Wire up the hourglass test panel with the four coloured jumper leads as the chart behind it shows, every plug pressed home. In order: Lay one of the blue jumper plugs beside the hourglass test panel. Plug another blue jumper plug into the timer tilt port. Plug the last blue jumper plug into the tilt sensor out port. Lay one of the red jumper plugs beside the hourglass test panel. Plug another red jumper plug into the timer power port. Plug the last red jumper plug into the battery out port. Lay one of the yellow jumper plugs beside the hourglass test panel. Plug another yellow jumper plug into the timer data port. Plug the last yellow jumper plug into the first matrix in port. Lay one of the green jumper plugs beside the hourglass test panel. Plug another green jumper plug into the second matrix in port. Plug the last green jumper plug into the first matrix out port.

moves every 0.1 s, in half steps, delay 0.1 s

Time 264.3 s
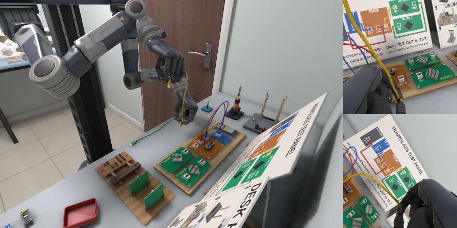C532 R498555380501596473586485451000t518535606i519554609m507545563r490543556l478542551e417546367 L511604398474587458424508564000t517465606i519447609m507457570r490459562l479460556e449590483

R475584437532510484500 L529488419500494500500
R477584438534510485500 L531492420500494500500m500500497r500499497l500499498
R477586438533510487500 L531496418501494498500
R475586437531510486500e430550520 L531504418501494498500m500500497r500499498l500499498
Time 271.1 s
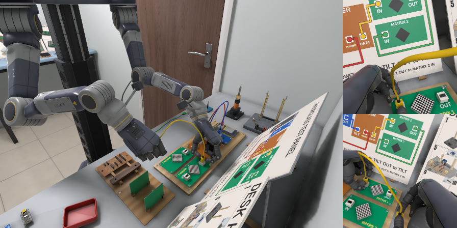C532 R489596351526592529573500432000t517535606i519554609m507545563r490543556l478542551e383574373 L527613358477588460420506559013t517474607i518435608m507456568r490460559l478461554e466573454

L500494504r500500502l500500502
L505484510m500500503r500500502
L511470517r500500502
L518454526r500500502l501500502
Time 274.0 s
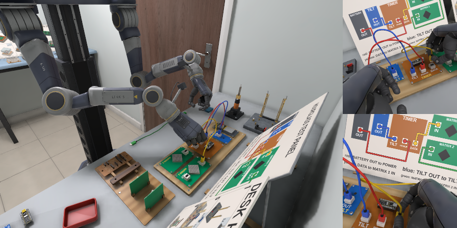C532 R525608381538588527565495424000t517535607i519553609m507545563r490543556l478542551e409570383 L527599421473592471427500569010t517471606i518434608m507457574r490460566l479461559e459587478

hold
hold
R497508503502494501500
R497516503502490501500
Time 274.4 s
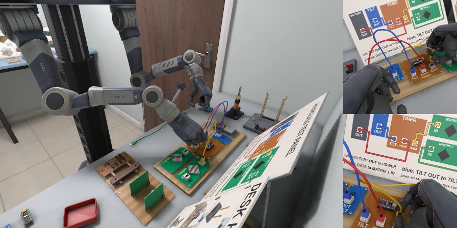C532 R525608381538588528566495425000t517535607i519553609m507545563r490543556l478542551e409570383 L527599421473592471427500569010t517471606i518434608m507457574r490460566l479461559e459587478

R497514501502492501500
R497508501502494501500
R498504499500496500500
R498504499498494499500
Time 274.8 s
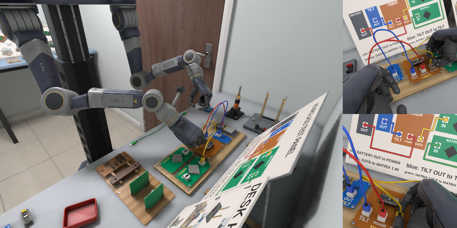C532 R525611381536588531570497429000t517535607i519553609m507545563r490543556l478542551e408570382 L527599421473592471427500569010t517471606i518434608m507457574r490460566l479461559e459587478

R497508503495490502500
R496514505493488506500
R496514505496502505500
R494514504502518501500
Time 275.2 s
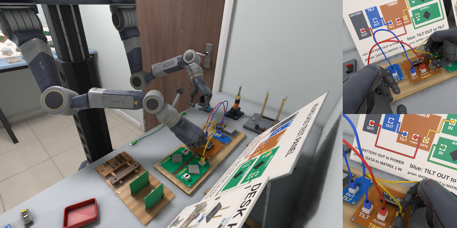C532 R525612381532590530574495433000t517535606i519553608m507545563r490543556l478542551e409569382 L527599421473592471427500569010t517471606i518434608m507457574r490460566l479461559e459587478

R493514502511530494500
R491514501515530489500
R494516504506508496500
R496516505495484507500
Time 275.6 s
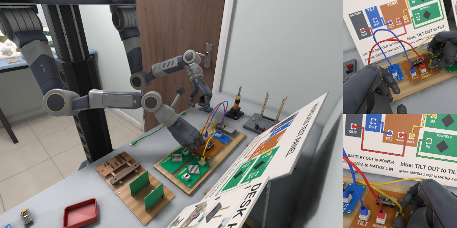C532 R525612381543586529561496421000t517535606i519553608m507545563r490543556l478542551e407572385 L527599421473592471427500569010t517471606i518434608m507457574r490460566l479461559e459587478

R496516505495484509500i504481484e507486488
Re503492493
hold
hold
